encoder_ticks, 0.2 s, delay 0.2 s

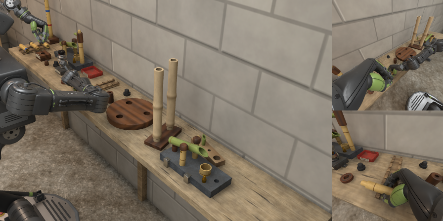R joints 69 1 -92 90 27 -60 112, 461 212 35, -2 56 -83, 100 3 -1, 21, tips 15 29 124, 23 64 125, 6 64 125, -10 40 63, -21 39 57. L joints 127 94 -94 117 124 -78 22, 332 301 313, -18 -49 -86, -94 34 1, 0, tips 15 -41 124, 23 -50 125, 6 -49 125, -10 -42 60, -22 -40 55. Torso joints 346. Base. Camera -280 -1347 971, 56 64 -53, 77 -64 4
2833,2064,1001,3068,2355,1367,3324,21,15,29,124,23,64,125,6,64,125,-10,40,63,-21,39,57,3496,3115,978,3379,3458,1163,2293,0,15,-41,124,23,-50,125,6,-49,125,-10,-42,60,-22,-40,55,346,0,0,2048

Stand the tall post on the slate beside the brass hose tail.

2839,2064,1006,3074,2362,1360,3322,6,16,43,120,23,56,123,5,56,122,-10,41,58,-21,39,53,3496,3115,978,3379,3458,1163,2293,0,15,-44,123,23,-48,125,6,-49,125,-10,-42,60,-21,-41,55,346,0,0,2048
